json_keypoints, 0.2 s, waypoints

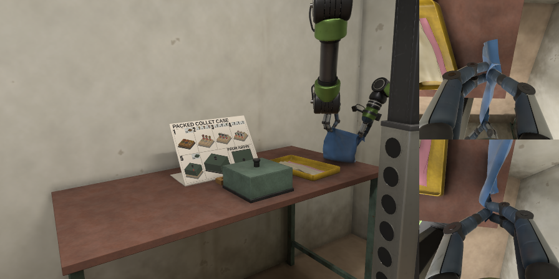R 370 -137 171, 45 -3 -89, 55 -78 30, 0, tips 0 -6 142, 12 6 144, -12 6 144. L 546 -87 173, 1 1 -100, 25 -97 -1, 0, tips 0 7 142, 12 -9 145, -12 -8 145. Base. Camera -914 836 474, 96 -18 -20, -19 -98 -4
{"right": {"points": [316.8, -134.1, 278.1, 365.0, -129.6, 167.8, 375.9, -145.3, 173.8], "thumb": [0.0, -6.3, 142.4], "index": [11.5, 5.8, 144.4], "middle": [-11.5, 6.2, 144.1]}, "left": {"points": [544.4, -88.2, 293.3, 548.4, -96.5, 173.2, 543.4, -77.2, 173.4], "thumb": [0.0, 6.6, 142.0], "index": [11.5, -8.7, 144.7], "middle": [-11.5, -8.0, 144.7]}, "base": [0.0, 0.0, 0.000]}

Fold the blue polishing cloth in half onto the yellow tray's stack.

{"right": {"points": [324.3, -136.8, 297.4, 367.8, -131.0, 185.3, 377.0, -148.3, 189.8], "thumb": [0.0, 5.6, 136.8], "index": [11.5, -3.0, 140.0], "middle": [-11.5, -2.9, 140.2]}, "left": {"points": [553.9, -102.1, 309.6, 556.8, -111.7, 189.6, 553.0, -91.9, 189.6], "thumb": [0.0, -3.3, 137.1], "index": [11.5, 0.8, 140.7], "middle": [-11.5, 1.2, 140.8]}}
